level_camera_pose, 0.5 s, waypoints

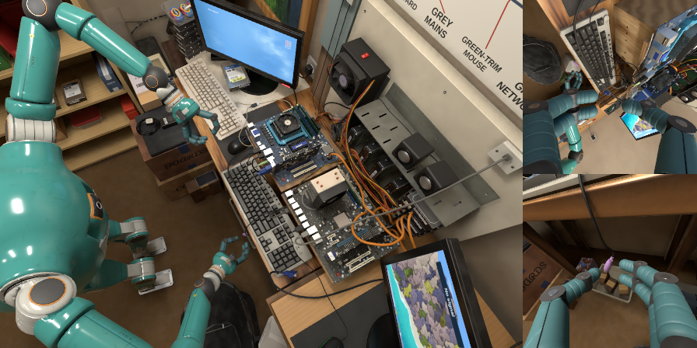R -65 1101 204, 45 49 74, 77 21 -61, 26, tips 0 -22 145, 12 21 147, -12 21 147. L -151 774 480, 63 63 -45, 77 -59 24, 30, tips 0 24 130, 12 -23 131, -12 -23 131. Base. Camera 1776, 2 91 42, 100 -2 0
R484775301545549574577521439026t500500500i500500500m500500500 L462693370563563455577441524030t500500500i500500500m500500500 B500500500

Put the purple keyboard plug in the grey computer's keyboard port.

R489780310546549574576521439026
